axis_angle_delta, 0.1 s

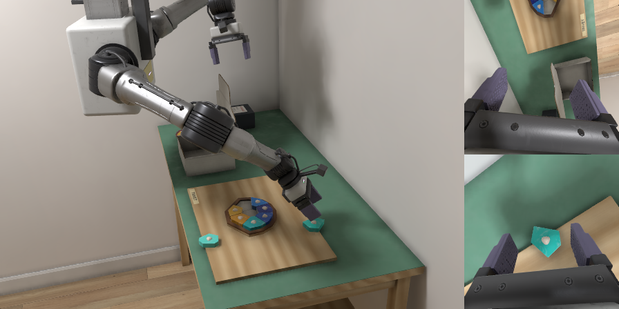R 602 -296 84, 61 -9 -79, -15 -99 0, 79. L 369 10 455, 13 -24 -96, -96 20 -18, 94. Base. Camera 437 -1509 877, -5 89 -45, 100 3 -5

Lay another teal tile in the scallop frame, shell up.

right position: -0.1 0.1 -0.1; rotation: 0.61 -0.18 -0.77 0.1
left position: 0.0 0.0 0.0
base: 0.0 0.0 0.0
